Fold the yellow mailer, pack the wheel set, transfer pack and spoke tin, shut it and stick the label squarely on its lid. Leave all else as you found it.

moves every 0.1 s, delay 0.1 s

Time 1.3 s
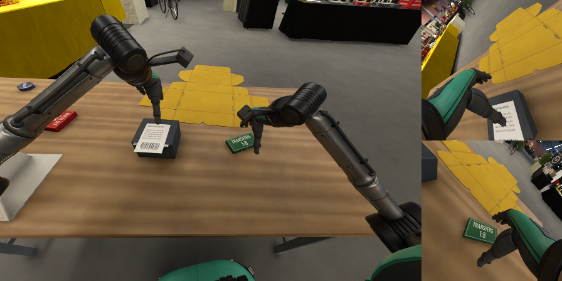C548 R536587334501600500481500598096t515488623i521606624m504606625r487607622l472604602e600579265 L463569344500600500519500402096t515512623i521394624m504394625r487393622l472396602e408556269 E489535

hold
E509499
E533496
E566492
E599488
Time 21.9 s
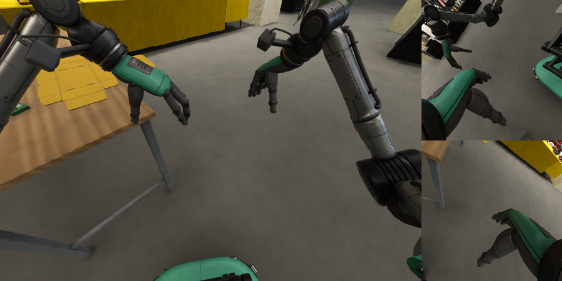C549 R542566350505599484470517594096t515488623i521606624m504606625r487607622l472604602e593564286 L471560319499600500400499495096t515512623i521394624m504394625r487393622l472396602e403556268 E491535

B518478519
B519476521
B521474523
B523473524
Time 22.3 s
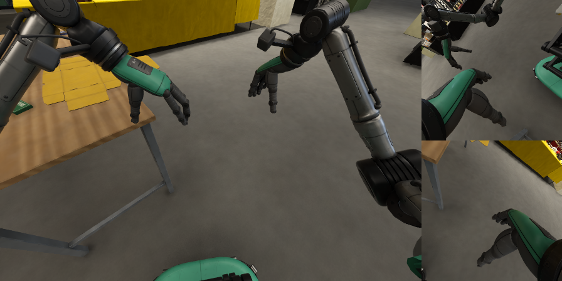C549 R542566350505599484470517594096t515488623i521606624m504606625r487607622l472604602e593564286 L471560319499600500400499495096t515512623i521394624m504394625r487393622l472396602e403556268 E491535

B525471526
B526469527
B527467529
B528465530
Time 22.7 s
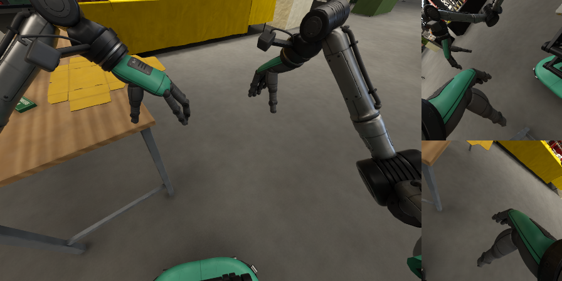C549 R542566350505599484470517594096t515488623i521606624m504606625r487607622l472604602e593564284 L471560319499600500400499495096t515512623i521394624m504394625r487393622l472396602e402556268 E491535

B529464532
B531462533
B533461534
B534460535
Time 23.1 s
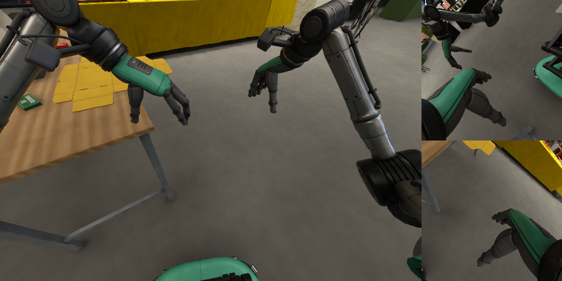C549 R542566350505599484470517594096t515488623i521606624m504606625r487607622l472604602e593564284 L471560319499600500400499495096t515512623i521394624m504394625r487393622l472396602e402556268 E491535

B535459537
B536457538
B537456539
B537455540
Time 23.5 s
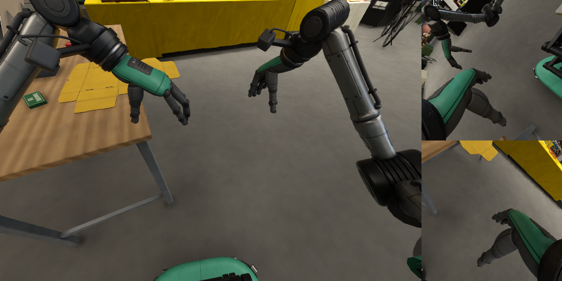C549 R542566350505599484470517594096t515488623i521606624m504606625r487607622l472604602e593564284 L471560319499600500400499495096t515512623i521394624m504394625r487393622l472396602e402556268 E491535

B538454540
B539453541
B541453542
B541452543
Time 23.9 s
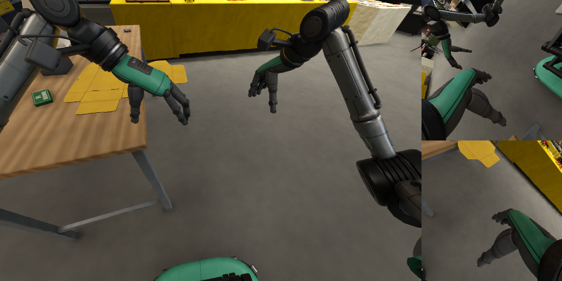C549 R542566350505599484470517594096t515488623i521606624m504606625r487607622l472604602e592564284 L471560319499600500400499495096t515512623i521394624m504394625r487393622l472396602e402556268 E491535

B541451543
B541450544
B542450544
B543450544
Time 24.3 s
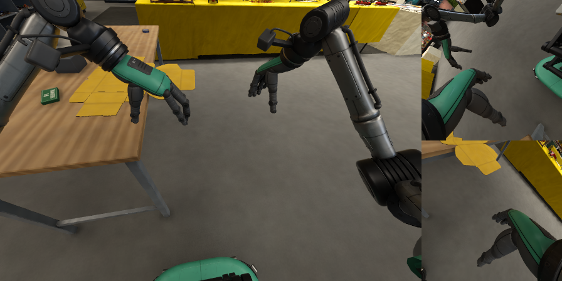C549 R542566350505599484470517594096t515488623i521606624m504606625r487607622l472604602e592564284 L471560319499600500400499495096t515512623i521394624m504394625r487393622l472396602e402556268 E491535

B543450544
B543450545
B543450545
B543450545
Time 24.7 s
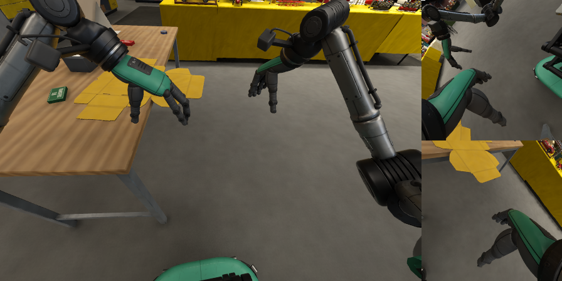C549 R542566350505598483470517594096t515488623i521606624m504606625r487607622l472604602e592564284 L471560319499600500400499495096t515512623i521394624m504394625r487393622l472396602e402556268 E491535

B542450544
B542450544
B542450544
B542450544
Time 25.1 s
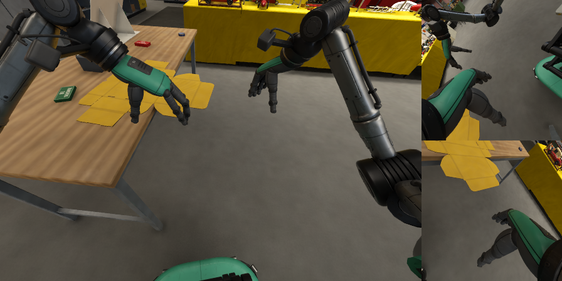C549 R542566350505599484470517594096t515488623i521606624m504606625r487607622l472604602e592564284 L471560319499600500400499495096t515512623i521394624m504394625r487393622l472396602e402556268 E491535

B541451543
B541452543
B540453542
B539453541
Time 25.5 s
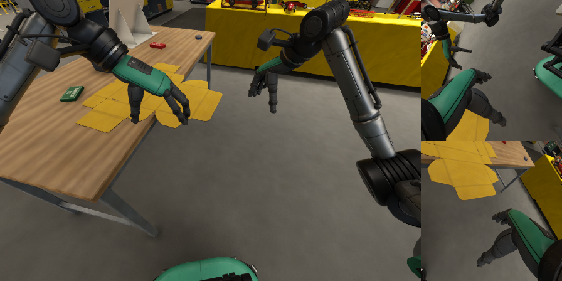C549 R542566350505599484470517594096t515488623i521606624m504606625r487607622l472604602e593564288 L471560319499600500400499495096t515512623i521394624m504394625r487393622l472396602e403556269 E491535

B539454540
B538455540
B537456539
B536457538
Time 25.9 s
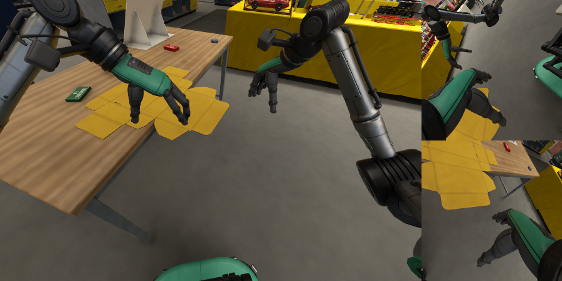C549 R542566350505599484470517594096t515488623i521606624m504606625r487607622l472604602e592564284 L471560319498600500400498495096t515512623i521394624m504394625r487393622l472396602e402556268 E491535

B535458537
B534460536
B532461534
B531462533
